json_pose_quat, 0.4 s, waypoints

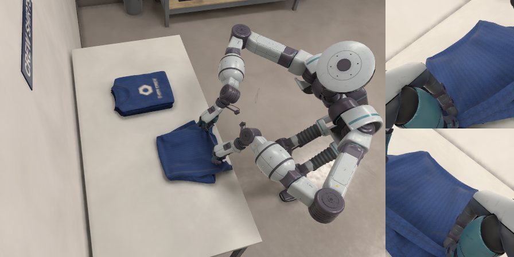R 738 -140 64, -1 0 -100, 99 10 -1, 0, tips 19 58 149, 25 69 154, 5 66 153. L 739 72 64, 0 0 -100, -100 6 0, 0, tips 24 -53 151, 31 -71 155, 6 -64 152. Base. Camera 1195 788 1509, -21 -53 -82, -96 29 6
{"right": {"position": [0.738, -0.140, 0.064], "rotation": [0.003, -0.669, -0.743, 0.003], "gripper": 0.000, "thumb": [0.019, 0.058, 0.149], "index": [0.025, 0.069, 0.154], "middle": [0.005, 0.066, 0.153]}, "left": {"position": [0.739, 0.072, 0.064], "rotation": [0.001, -0.685, 0.728, -0.001], "gripper": 0.000, "thumb": [0.024, -0.053, 0.151], "index": [0.031, -0.071, 0.155], "middle": [0.006, -0.064, 0.152]}, "base": [0.000, 0.000, 0.000]}

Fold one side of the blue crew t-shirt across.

{"right": {"position": [0.766, -0.141, 0.126], "rotation": [0.003, -0.670, -0.743, 0.004], "thumb": [0.025, 0.081, 0.138], "index": [0.029, 0.046, 0.144], "middle": [0.006, 0.057, 0.149]}, "left": {"position": [0.766, 0.072, 0.126], "rotation": [0.001, -0.686, 0.728, 0.000], "thumb": [0.026, -0.081, 0.138], "index": [0.028, -0.047, 0.144], "middle": [0.006, -0.059, 0.149]}}
